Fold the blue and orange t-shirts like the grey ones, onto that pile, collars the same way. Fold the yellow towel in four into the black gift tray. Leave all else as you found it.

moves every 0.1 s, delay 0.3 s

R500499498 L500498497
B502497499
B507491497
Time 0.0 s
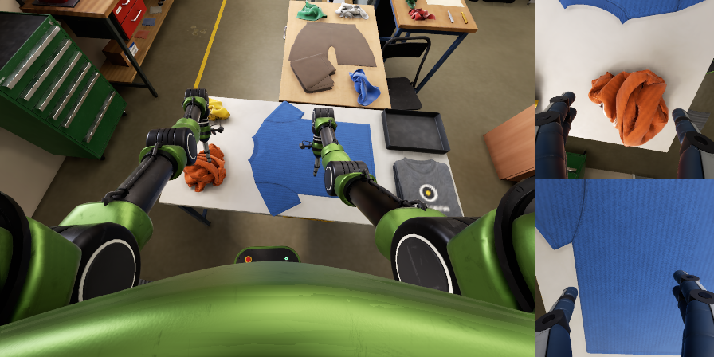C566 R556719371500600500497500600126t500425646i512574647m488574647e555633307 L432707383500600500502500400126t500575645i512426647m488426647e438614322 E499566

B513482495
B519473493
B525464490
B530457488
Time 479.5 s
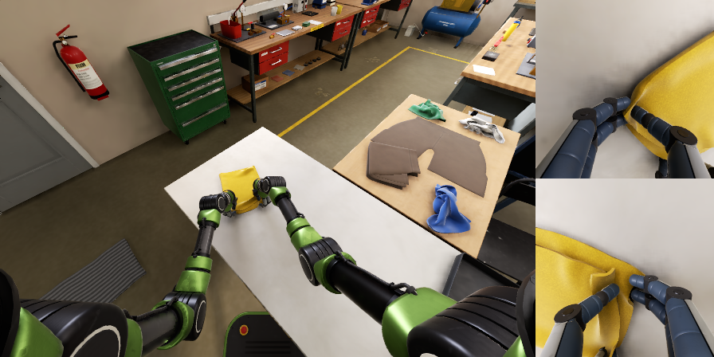C552 R491717386495600505566507425014t500484645i512515646m488516646e536642292 L457716371504599512535488593000t500516643i512499645m488501645e446656262 E500552

R503475492t500495500
R502468491t500499500i500502500
R502466490
R501474492
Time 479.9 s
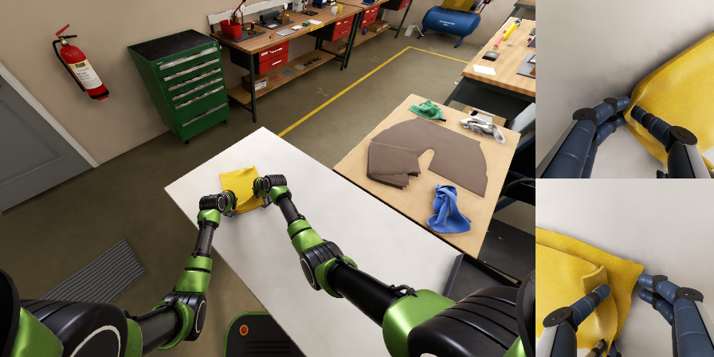C552 R492712385496600505566507425038t500471645i512527647m488526647e537644289 L457716371504599512535488593000t500516643i512499645m488501645e446656262 E500552

R501485495
hold
hold
hold
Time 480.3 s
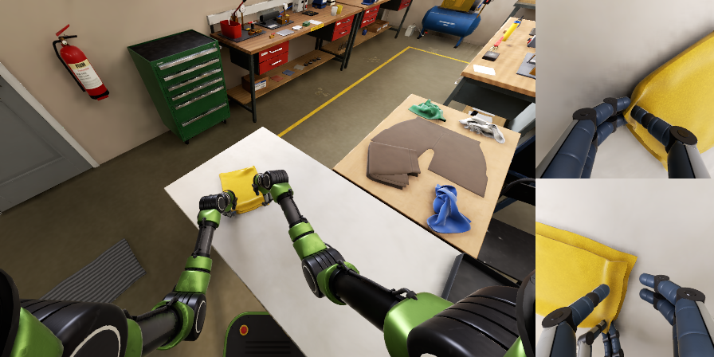C552 R493703382495600505566507425040t500471645i512528647m488527647e539646285 L457716371504599512535488593000t500516643i512499645m488501645e446656262 E500552

hold
hold
R500499500
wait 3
R500506503500503499500m500499500
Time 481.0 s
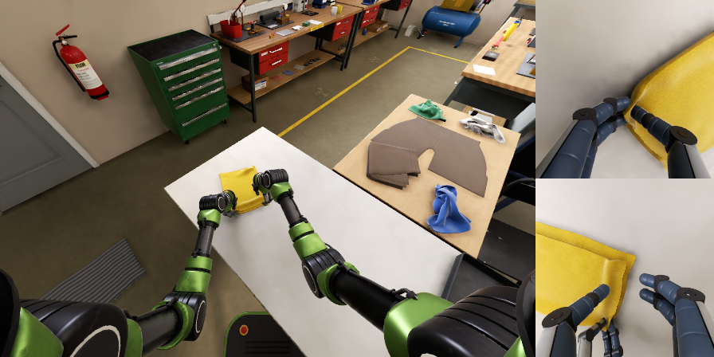C552 R493702382496600505566507425040t500471645i512528647m488527647e539646285 L457716371504599512535488593000t500516643i512499645m488501645e446656262 E500552

R499512507499506499500t500505499i500496499m500496499
R498518510499508499500t500502500i500498500m500499500
R497519511499509499500t500507499i500495499m500495499
R498520511499509499500t500500501i500500501m500501500
R498519510499509499500
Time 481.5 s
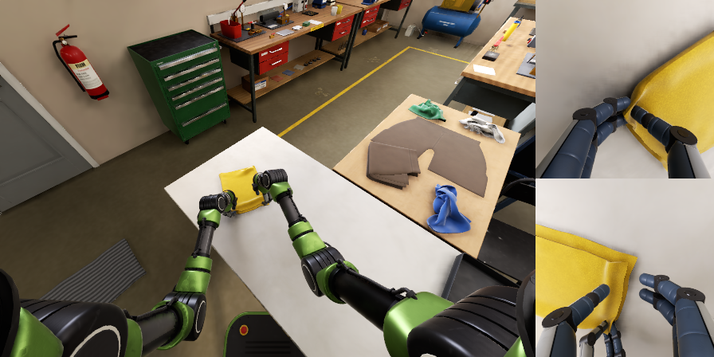C552 R493705384497600504563505422036t500473645i512527646m488525646e537645288 L457716371504599512535488593000t500516643i512499645m488501645e446656262 E500552

R499513507
hold
hold
R501500499501501500500
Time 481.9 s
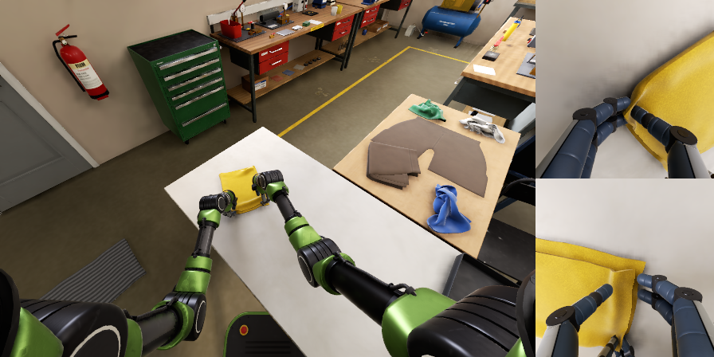C552 R492711387498600503555504417033t500475646i512526647m488525646e535642291 L457716371504599512535488593000t500516643i512499645m488501645e446656262 E500552

hold
hold
R500499499
R500501499
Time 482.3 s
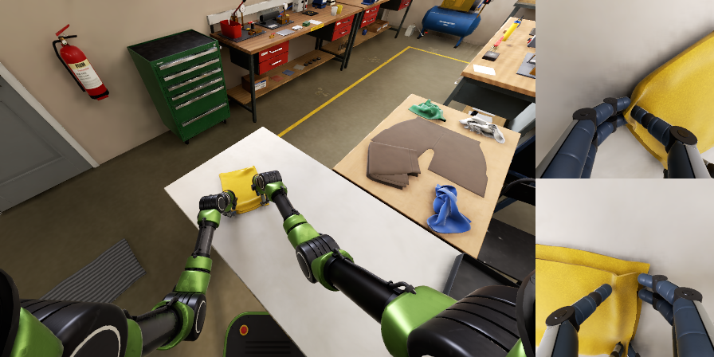C552 R492713388498600503553504415035t500474646i512526647m488526646e535641293 L457716371504599512535488593000t500516643i512499645m488501645e446656262 E500552

R500504499
R500508499
R500509499
R501508499
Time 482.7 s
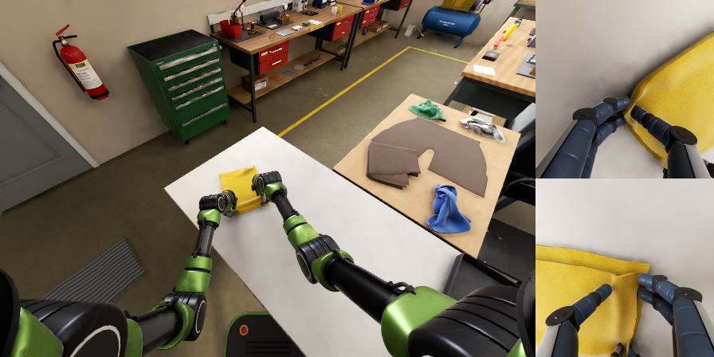C552 R492713388498600504553504415035t500474646i512526647m488526646e535641292 L457716371504599512535488593000t500516643i512499645m488501645e446656262 E500552

hold
R501502499
hold
Rt500499499i500500499
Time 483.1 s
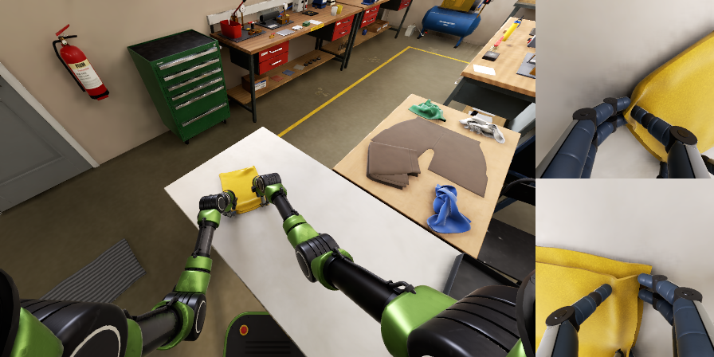C552 R492716388498600504553504415035t500474646i512526647m488526646e534640293 L457716371504599512535488593000t500516643i512499645m488501645e446656262 E500552

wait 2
R500501499t500499500
R500502499
R500503499t500502500i500499500m500499500
Rt500506499i500496499m500496499
R501503499t500509498i500493499m500493499
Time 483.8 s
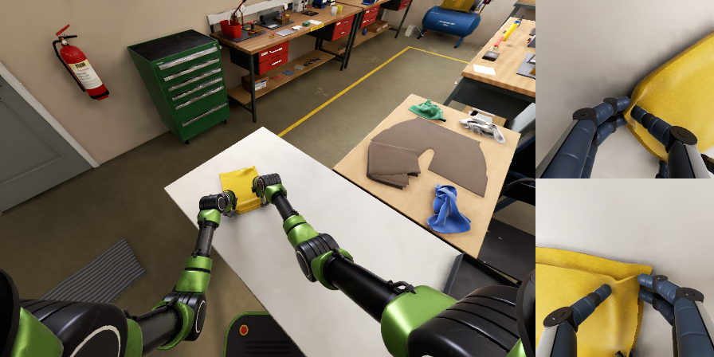C552 R492716388498600504553504415035t500473645i512526646m488526646e534640293 L457716371504599512535488593000t500516643i512499645m488501645e446656262 E500552

hold
Rt500504500
R501503499t500500501
Ri500500501m500500501
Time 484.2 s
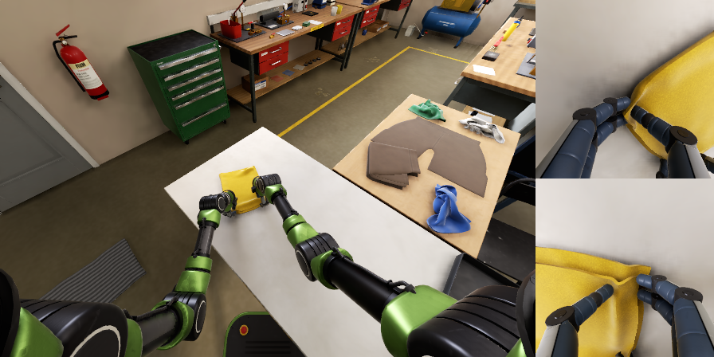C552 R491717389498600504553504415028t500478644i512523645m488523646e534640294 L457716371504599512535488593000t500516643i512499645m488501645e446656262 E500552

Rt500499501
Rt500498501i500501501
R501503498
hold
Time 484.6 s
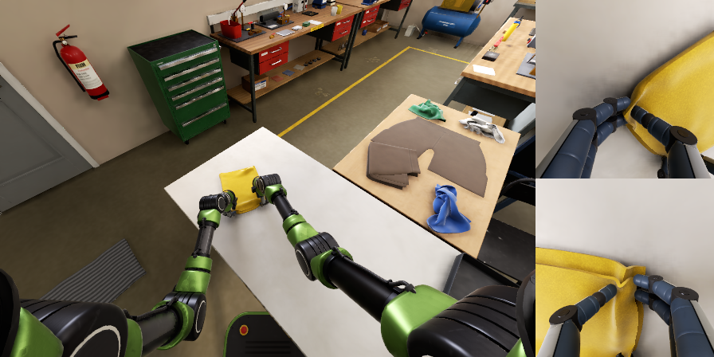C552 R491717389498600504553504415022t500481644i512520646m488520646e534640294 L457716371504599512535488593000t500516643i512499645m488501645e446656262 E500552

hold
Rt500504499i500496499m500495499
Rt500515495i500488497m500487496
R501503499t500525488i500480493m500479492
Rt500524487i500480492m500479491
R501502499t500521489i500480492m500483493
R500502499t500519490
R500503499
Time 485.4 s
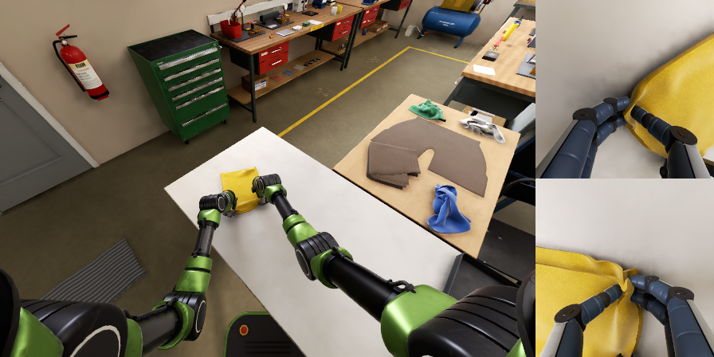C552 R491717389498600504553504415006t500490641i512515644m488511644e534640294 L457716371504599512535488593000t500516643i512499645m488501645e446656262 E500552

Rt500519490i500480492m500483493
R500503500
hold
R500503500
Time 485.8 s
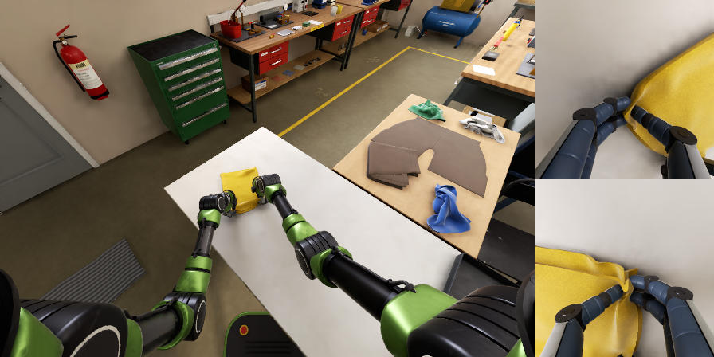C552 R491718389498600504553504415005t500490640i512514644m488511644e534639295 L457716371504599512535488593000t500516643i512499645m488501645e446656262 E500552

R500503500
hold
hold
hold
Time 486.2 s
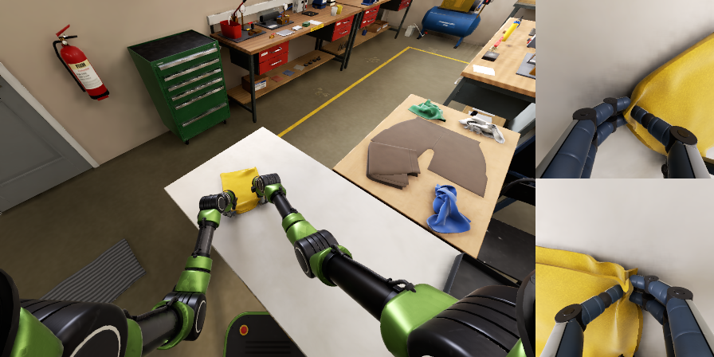C552 R491718390498600504553504415004t500491640i512514644m488510644e533639296 L457716371504599512535488593000t500516643i512499645m488501645e446656262 E500552

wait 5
R500494498500496500500 L500491500499500500500
R501485498500493500500 L500483500
R501477498499490500500t500520490m500483492 L500476500498500500500
R501473498500489501500i500479491 L501474499
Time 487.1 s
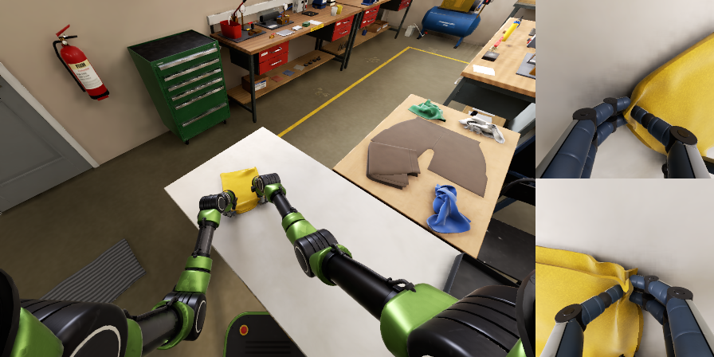C552 R491717390498600504553504416004t500490640i512514645m488510644e533639296 L457716371504599511535488593000t500516643i512499645m488501645e446656262 E500552

R501472497500488501500 L501473499498500501500
R501474497500489500500 L501475499
R501481498500492500500t500519490m500482491 L501481499
R500489499
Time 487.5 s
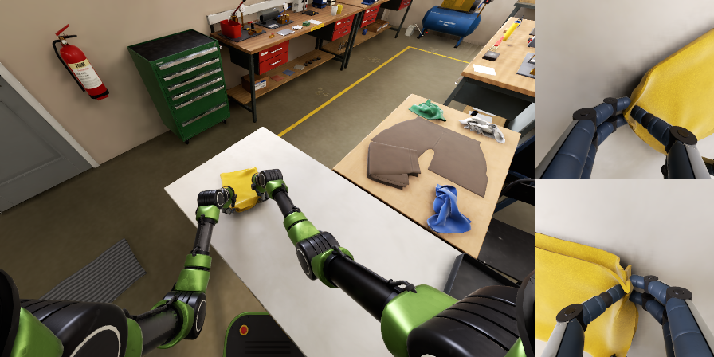C552 R491711389498600503562504421003t500492640i512514645m488511645e535640294 L457709371504599510535490593000t500516643i512499645m488501645e446656262 E500552

hold
hold
hold
hold
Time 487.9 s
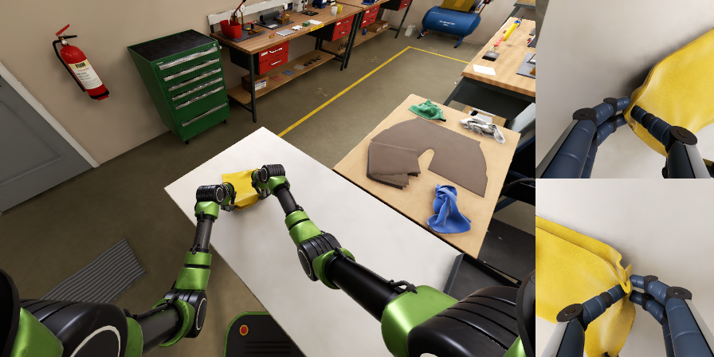C552 R491705389498600503568504427003t500492640i512514645m488511645e535640294 L457704371503600509535491593000t500516643i512499645m488501645e446656263 E500552

R501496499e500495503 L500496499e500496503
R501490499e500489503 L500490499e500490503
R501482499e500481503 L500482500e500482503
R501474499e500475502 L500475499e500476503
R501468499e500472502 L500468499e500473503
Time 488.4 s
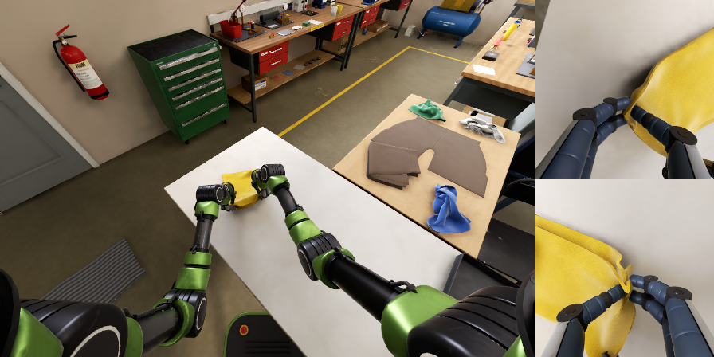C552 R491705389498600502568503427003t500492640i512514645m488511645e536640294 L457704371503600508535491593000t500516643i512499645m488501645e446656263 E500552

R500466499e500471502 L501465499e500472503
R500467499e500471502 L501467499e500472503
R500470499e499471502 L501470499e500472502
R501471499e500471502 L500473499e500472502
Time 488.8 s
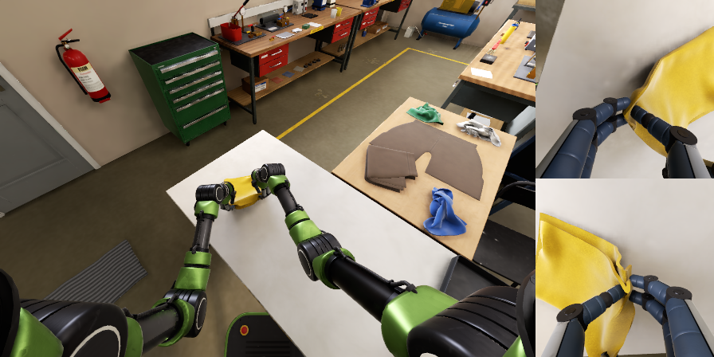C552 R491704389498600503568503427003t500492640i512514645m488511645e536640294 L457702371503600509535491593000t500516643i512499645m488501645e446656263 E500552

R501472499e500471502 L500473499e500472502
R501472498e500471502 L500473498e500472502
R500471498e500471502 L501471498e500472502
R500471498e499471502 L501471498e500472502
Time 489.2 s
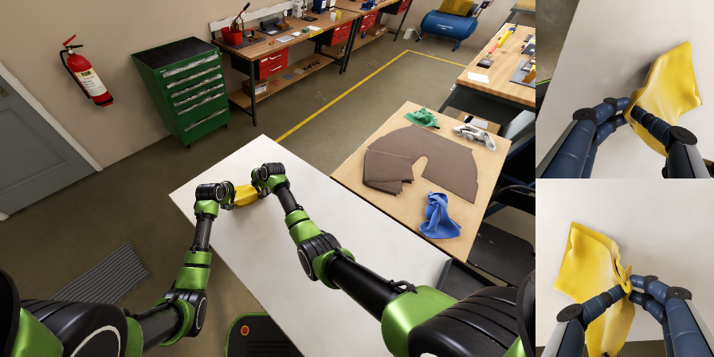C552 R491703389498600503568503427003t500492640i512514645m488511645e536642294 L457702371503600509535491593000t500516643i512499645m488501645e446657263 E500552

R500472499e499470503 L501472499e500472502
R501472499e499470503 L500472499e500472503
R501472499e500470503 L500473499e500472503
R501475499e500470503 L500476499e500472502
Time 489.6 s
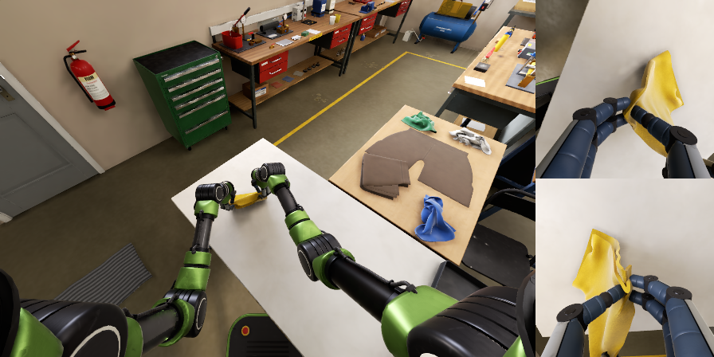C552 R491703389498600503568503427003t500492640i512514645m488511645e536642293 L457702371503600509535491593000t500516643i512499645m488501645e446657263 E500552

R501482499e499474503 L501482499e500476502
hold
hold
hold
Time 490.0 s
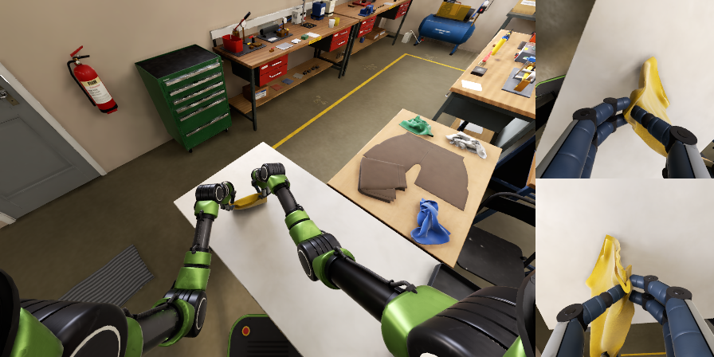C552 R491704389498600502568503427003t500492640i512514645m488511645e536640294 L457703371503600508535491593000t500516643i512499645m488501645e446656263 E500552

L500498499
hold
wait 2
R501496498 L501496499
R504484497500501500500 L503483499500503500500
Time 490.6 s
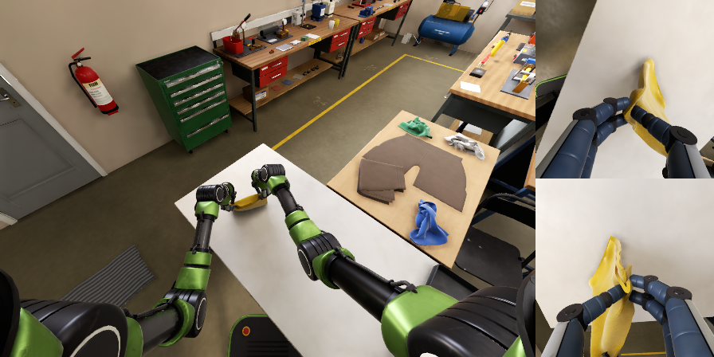C552 R491705389498600503568503427003t500492640i512514645m488511645e536640294 L457704371503600508535491593000t500516643i512499645m488501645e446656263 E500552

R508470496 L507468500499505500500
R515460494500502500500 L513458500499507501500
R522458491 L518456500499508501500
R528461489500502500500 L523458499499508501500
R532463488500502500500 L526461499499508500500
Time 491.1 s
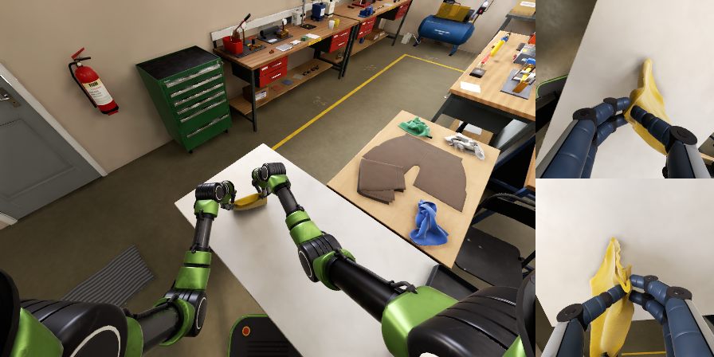C552 R492701388498600503568503427003t500492640i512514645m488511645e536641293 L458700371503600508537491592000t500516643i512499645m488501645e446656264 E500552

R535467486499504500500 L530465497499508500500
R537470484499506500500t500519490 L533469496499509500500
R539474482499507500500 L535473494499509500500
R541478481500507500500i500478490 L537477492500508500500
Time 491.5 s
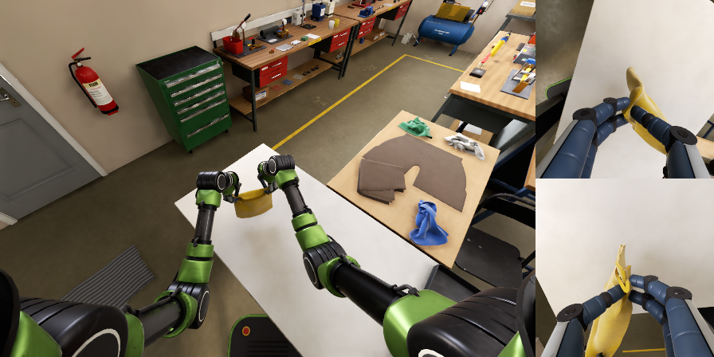C552 R500688385498600503566504425003t500492640i512514645m488511645e540644289 L465686371503600507545492589000t500516643i512499645m488501645e447654268 E500552

R542481480500507500500 L539480491500507500500
R542483479500507500500 L540482490500506500500
R543484479499506499500 L541484489500506500500
R543485480499506499500 L542485489500506500500
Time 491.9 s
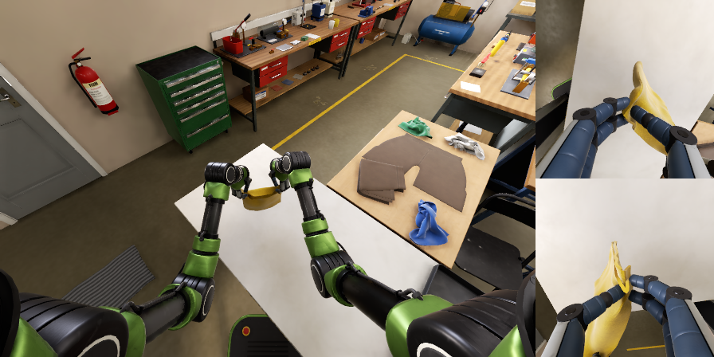C552 R514679379497600503560504420003t500492641i512514645m488511645e546649282 L478676370503600506555493583000t500516643i512499645m488501645e451653272 E500552

R543487480500505499500 L542486489500506499500
R543488479500505500500 L542487489500505499500
R543489478500505500500 L542488488500505499500
R541489479500505500500 L540489488500505500500
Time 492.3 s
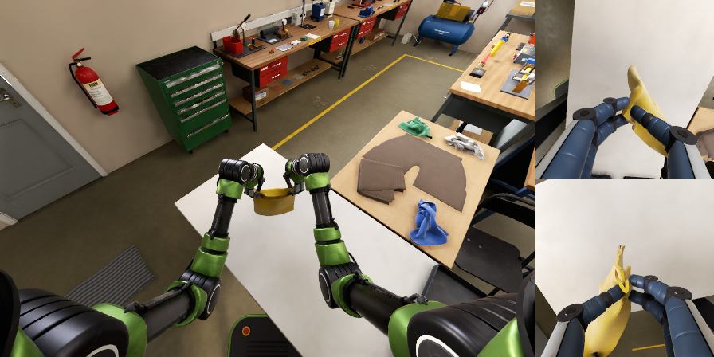C552 R527674374498600503555504416003t500492641i512514645m488511645e550651278 L489671367504600506560493580000t500515643i512499645m488501645e454652274 E500552

R529492485 L528492491
R516496491
hold
L500499499
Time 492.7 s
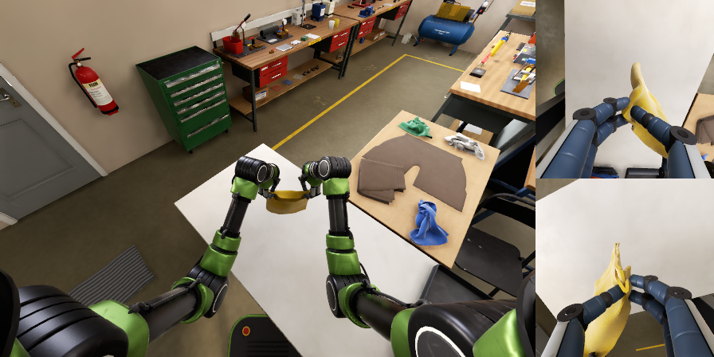C552 R541670367498600503550504413003t500492640i512514645m488511645e554653272 L503667364504600506564493576000t500515643i512499645m488501645e459651275 E500552

hold
hold
hold
hold
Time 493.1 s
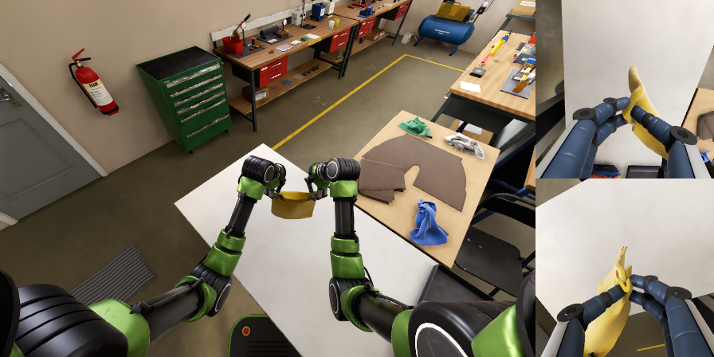C552 R545670365498600503549504413003t500492640i512514645m488511645e555654271 L507667363504600505565493575000t500515643i512499645m488501644e460651276 E500552

R500499499
hold
L498499499
hold
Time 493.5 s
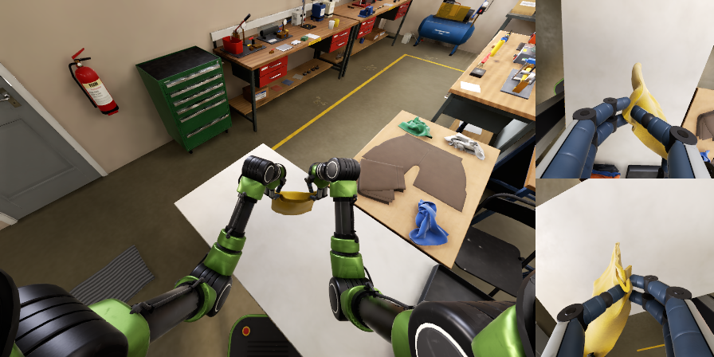C552 R545670365498600503549504413003t500492640i512514645m488511645e555654271 L507666362504600505565493575000t500515643i512499645m488501644e460651276 E500552

R499499499500501500500
hold
hold
hold
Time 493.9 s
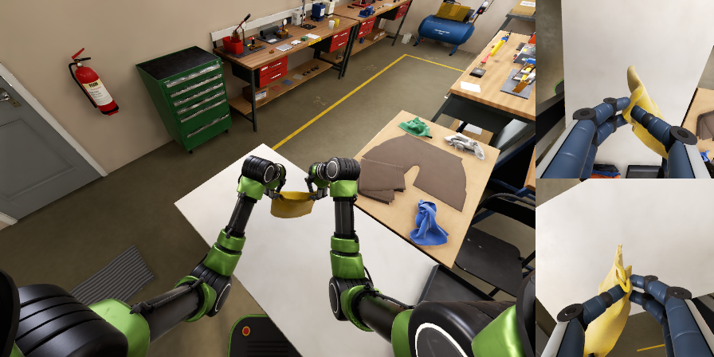C552 R545670366498600503549504413003t500492640i512514645m488511645e555654271 L507666363504600505565493575000t500515643i512499645m488501644e460651276 E500552

hold
hold
hold
hold
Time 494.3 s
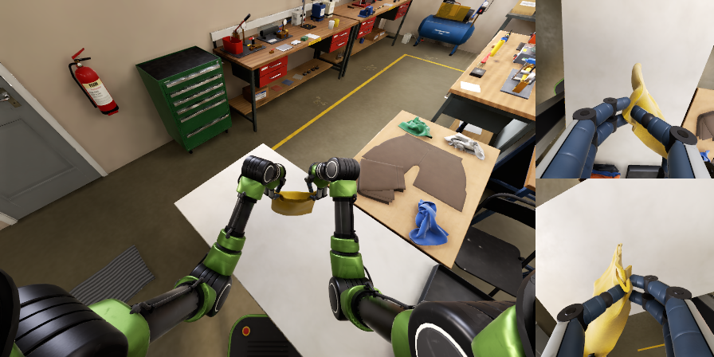C552 R545670366498600503548504412003t500492640i512514645m488511645e555654271 L507666362504600505565493575000t500515643i512499645m488501644e460651276 E500552

hold
hold
hold
hold
